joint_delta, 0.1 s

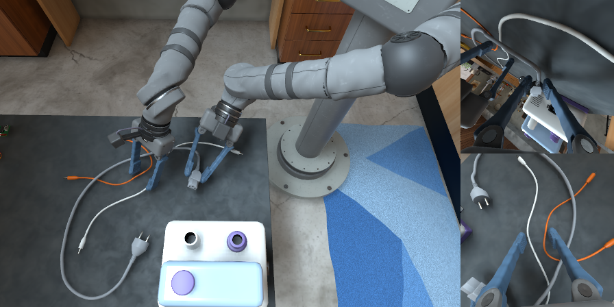R joints 73 11 -73 43 -145 70 10, 816 -126 20, 50 5 -86, 10 -100 0, 51. L joints 93 -5 -127 73 -159 80 -57, 715 -28 41, 80 17 -58, -46 80 -39, 24. Camera 846 227 719, -31 -31 -90, -72 69 1

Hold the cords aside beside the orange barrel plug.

R498500500499500498500471 L500500500500500500500476
